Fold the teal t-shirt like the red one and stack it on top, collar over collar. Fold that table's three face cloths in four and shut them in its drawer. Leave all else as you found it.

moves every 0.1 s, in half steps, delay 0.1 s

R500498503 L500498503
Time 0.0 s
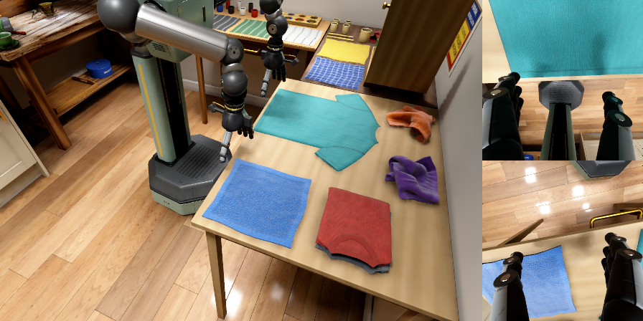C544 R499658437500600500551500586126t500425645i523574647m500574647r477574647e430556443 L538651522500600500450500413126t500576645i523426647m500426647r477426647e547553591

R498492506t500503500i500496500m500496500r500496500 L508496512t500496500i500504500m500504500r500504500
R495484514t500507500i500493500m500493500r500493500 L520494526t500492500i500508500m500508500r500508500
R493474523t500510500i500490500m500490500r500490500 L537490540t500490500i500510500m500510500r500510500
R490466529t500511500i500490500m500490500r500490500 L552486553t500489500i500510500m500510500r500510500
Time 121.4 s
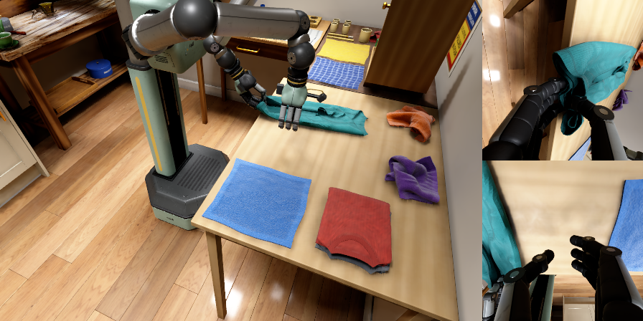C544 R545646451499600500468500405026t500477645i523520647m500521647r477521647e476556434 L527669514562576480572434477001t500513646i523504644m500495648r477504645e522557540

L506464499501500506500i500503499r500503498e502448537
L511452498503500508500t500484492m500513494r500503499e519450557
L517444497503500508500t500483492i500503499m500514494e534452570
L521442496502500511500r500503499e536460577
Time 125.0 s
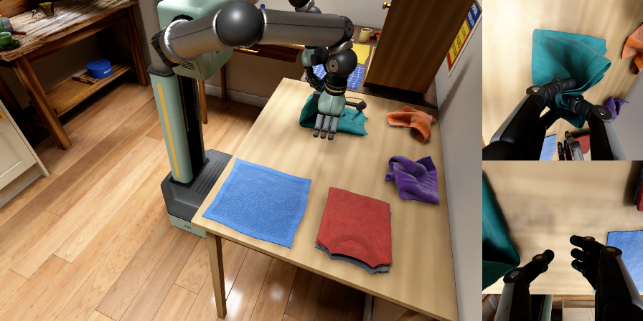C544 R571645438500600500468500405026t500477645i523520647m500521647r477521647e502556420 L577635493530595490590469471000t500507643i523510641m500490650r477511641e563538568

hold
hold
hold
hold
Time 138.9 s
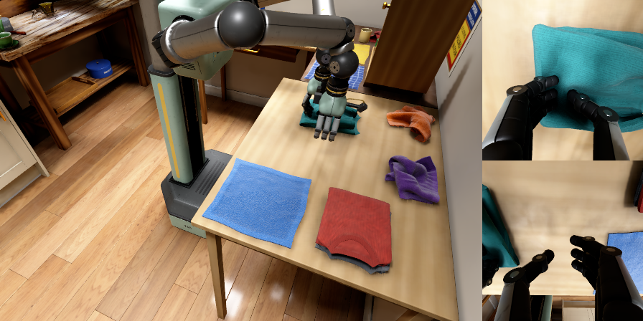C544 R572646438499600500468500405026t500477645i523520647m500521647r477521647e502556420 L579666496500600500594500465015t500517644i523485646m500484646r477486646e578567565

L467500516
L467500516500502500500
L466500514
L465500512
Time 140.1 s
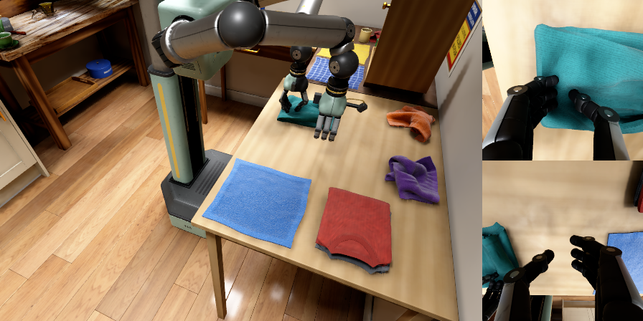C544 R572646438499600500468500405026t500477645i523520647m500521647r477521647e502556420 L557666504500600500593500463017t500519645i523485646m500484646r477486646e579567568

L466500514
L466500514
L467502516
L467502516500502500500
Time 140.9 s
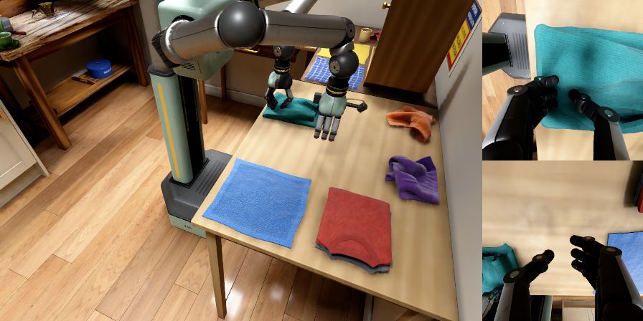C544 R572646438499600500468500405026t500477645i523520647m500521647r477521647e502556420 L543667510501600500592499461017t500519645i523485646m500484646r477486646e579568567

L468500513
L474500511
L481502507
L489502505
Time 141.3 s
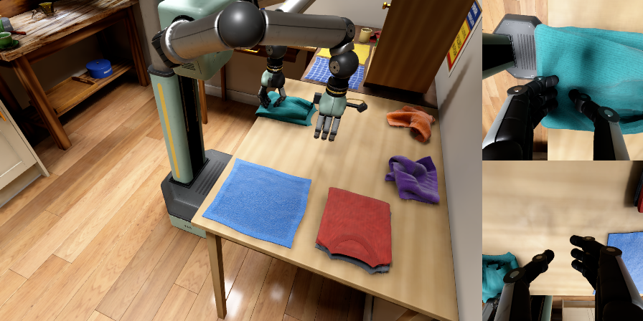C544 R572646438499600500468500405026t500477645i523520647m500521647r477521647e502556420 L537667512500600500592500460017t500519645i523485646m500484646r477486646e579568565

L495500503
hold
hold
L497502502e500496500
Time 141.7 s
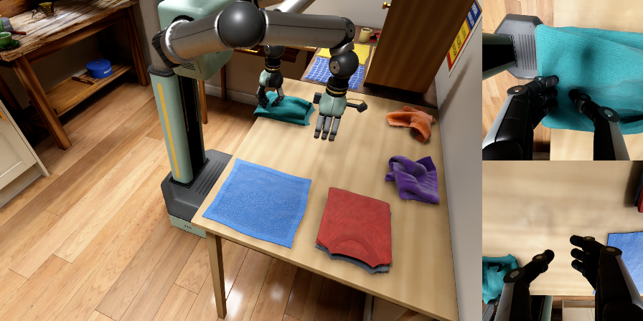C544 R572646438499600500468500405026t500477645i523520647m500521647r477521647e502556420 L535667512500600500592500460017t500519645i523485646m500484646r477486646e578568564

L495502503e497488499
L491500505e494482499
L490500506e493482497
L490500506e496490498
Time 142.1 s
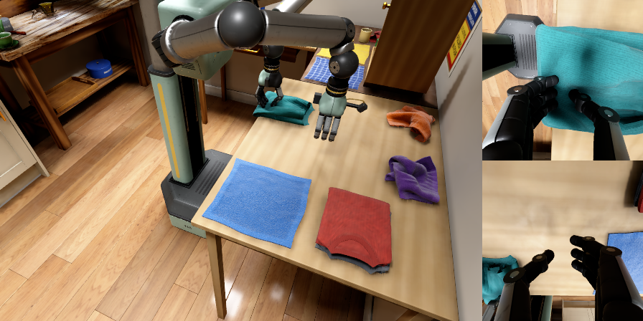C544 R572646438499600500468500405026t500477645i523520647m500521647r477521647e502556420 L534667513500600500592500460017t500519645i523485646m500484646r477486646e577565564

L489500505e499498498
L490500504
L495500503
L497500502
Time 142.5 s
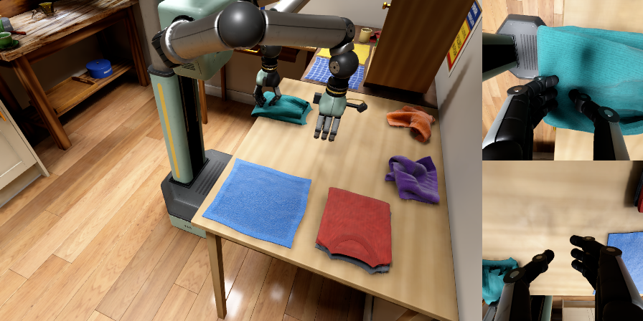C544 R572646438499600500468500405026t500477645i523520647m500521647r477521647e502556420 L532667514500600500592500460017t500519645i523485646m500484646r477486646e577564563

hold
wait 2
L499488503t500503501i500496501m500497501r500495501
L499476503t500517502i500481502m500482502r500481502
L499464503498502497500t500533501i500468502m500469502r500465501
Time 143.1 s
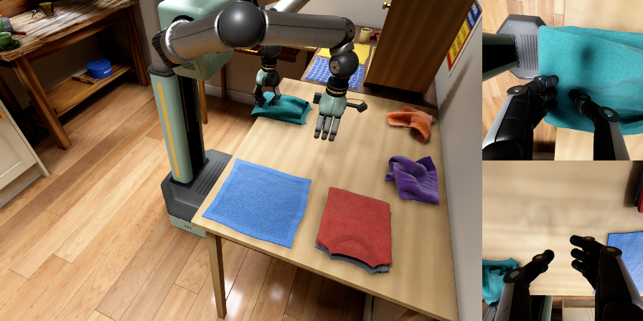C544 R572646438499600500468500405026t500477645i523520647m500521647r477521647e502556420 L532666514500600500592500460018t500519645i523484646m500484646r477485647e576563563

L501454502495502491500t500534500i500465500m500465500r500469501
L507450500494500487500t500526498i500474498m500474498r500477499
L513454502493500485500t500515498r500486498
L511464503494500487500
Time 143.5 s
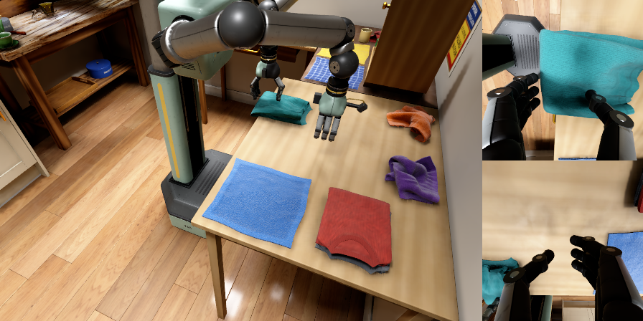C544 R572646438499600500468500405026t500477645i523520647m500521647r477521647e502556420 L533657514505600497591494460082t500550646i523450648m500450648r477452648e574556565

L508476502495500491500
L504488500497500495500
L501496502
hold
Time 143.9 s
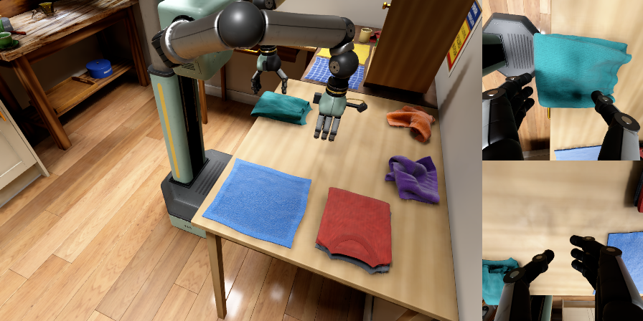C544 R572646438499600500468500405026t500477645i523520647m500521647r477521647e502556420 L535651514512599494591486460095t500557645i523444646m500444647r477445647e572552567

hold
B499500500
B491500500
B476500500
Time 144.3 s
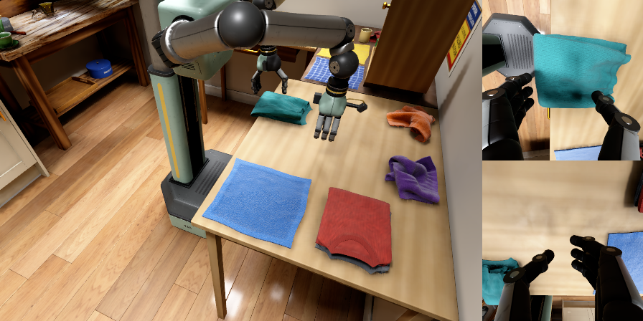C544 R572646438499600500468500405026t500477645i523520647m500521647r477521647e502556420 L535651514512599494591486460095t500557645i523444646m500444647r477444647e572551567

B461500500
B451500499
B449501499
B455501500
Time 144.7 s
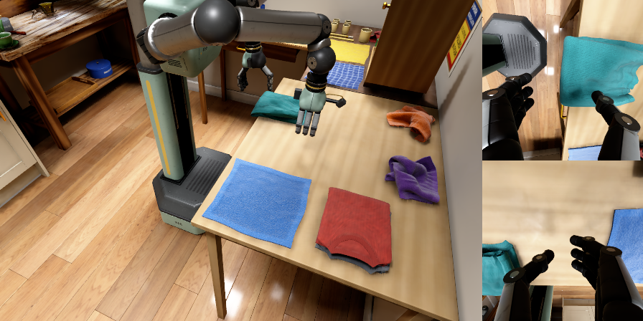C544 R555645445500600500468500405026t500477645i523520647m500521647r477521647e488556426 L519651521513599494590486460096t500557645i523444646m500444647r477444647e558551573

B467500500
B484500500
hold
hold
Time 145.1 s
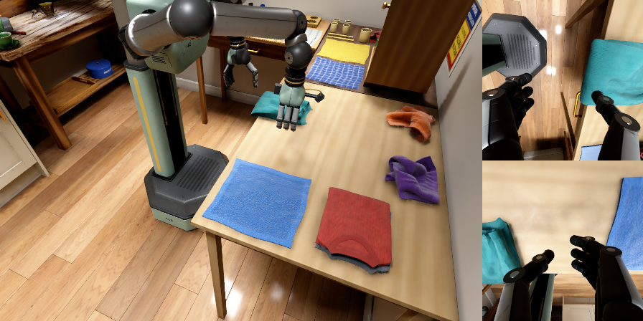C544 R544645450500600500468500405026t500477645i523520647m500521647r477521647e475557433 L508651526513599494590486460096t500557645i523444646m500444647r477444647e545552579

hold
hold
hold
hold
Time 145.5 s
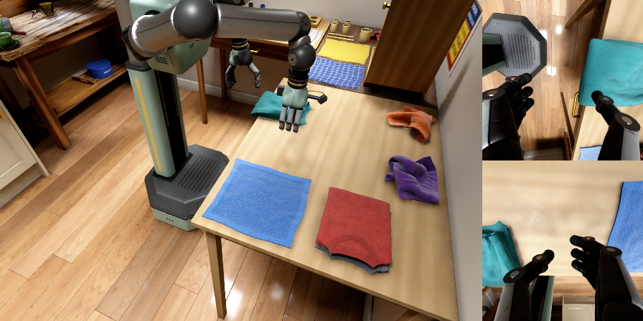C544 R545646450499600500468500405026t500477645i523520647m500521647r477521647e476556432 L509651526512599494591486460096t500557645i523444646m500444647r477444647e546551579

hold
hold
hold
R507498519500502500500t500501500i500499500m500499500r500499500e515492517 L498504501497500495500e493494493
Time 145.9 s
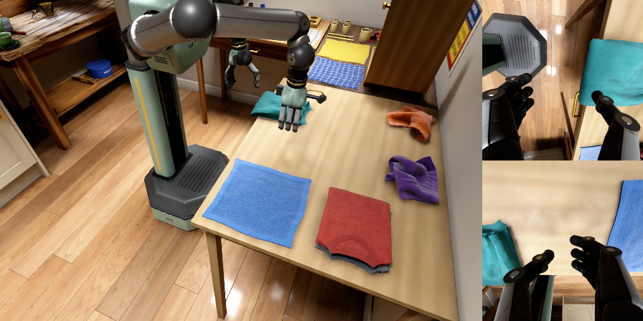C544 R545646450499600500468500405026t500477645i523520647m500521647r477521647e475556432 L509651526513599494591486460096t500557645i523444646m500444647r477444647e545551579

R517498539500504500500t500505500i500495500m500496500r500496500e524486532 L499512498495500489500e485484479
R530498559499504498500m500495500r500495500e537492541 L501518497492500484500e475478464
R535502572499506498500t500505500i500494500m500495500r500495500e546504544 L505524497490500480500e474486455
R537504578500508500500t500505500m500495500r500495500e548510548 L507524493491500477500e473494446
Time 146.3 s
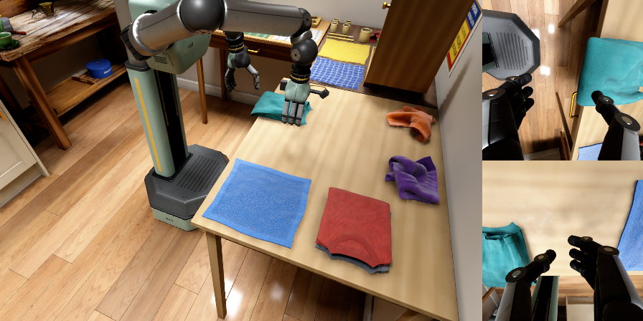C544 R550646459500600500466500406019t500481645i523517647m500517647r477518647e480554438 L509655525522597490589476461096t500557645i523444646m500444647r477444647e542548574

R536506577500508500500t500503499i500498499m500498499r500498499e547512549 L510524494491500477500e463490441
R534506578499506498500t500508497i500495498m500496498r500496498e543512551 L512524493490498476500e451482436
R531508580501504497500t500501500i500499500m500499500r500499500e543514554 L515524491490498476500e451492432
R525512581502504499500t500504499i500498500m500498500r500498500 L518522491490500476500
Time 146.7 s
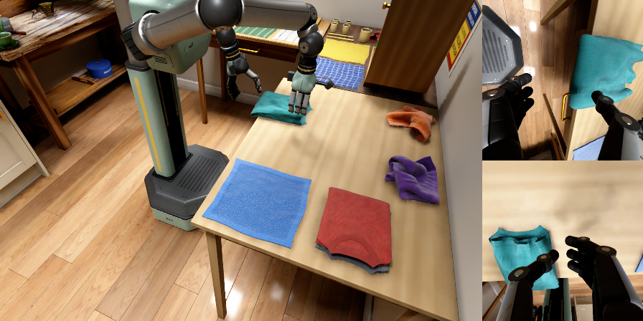C544 R558648476500600499461499408010t500486644i523512646m500513645r477514645e490556448 L513660523539591483583458464096t500557645i523444646m500444647r477444647e533545561

R521514583t500507497i500497499m500497499r500497499 L524520490490500476500
R516520582500500500500t500499501i500501501m500500501r500500501 L529522489490500476500
R511520578i500502501m500501501r500500501 L530518488489500479500e475538448
R504516563r500501501 L524514490491500482500e493540462
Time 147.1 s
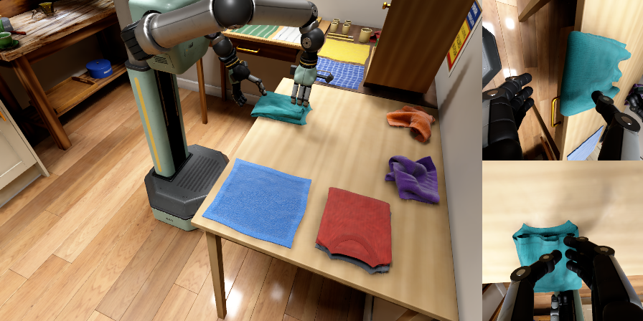C544 R563652493500600500460500408006t500489643i523511646m500512646r477513646e497559459 L519665520554581477574441468096t500557645i523444646m500444647r477444647e524549546

R500510545i500501500 L516510492494500487500e501536476
R498506523 Le503520489
L500498500498500497500
L498498501
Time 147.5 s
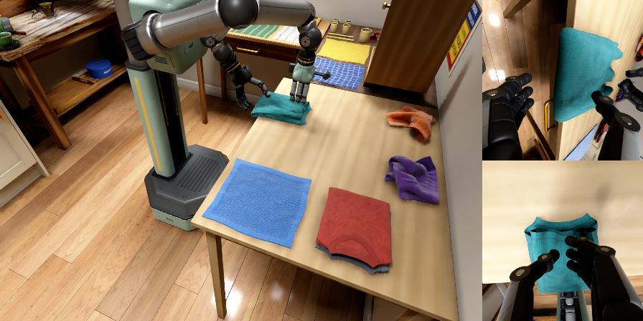C544 R563654501500600500460500408010t500486645i523513647m500513647r477513647e501561465 L523666518560576474569435470096t500557645i523444646m500444647r477444647e522555540

hold
hold
R498506501
R497516502
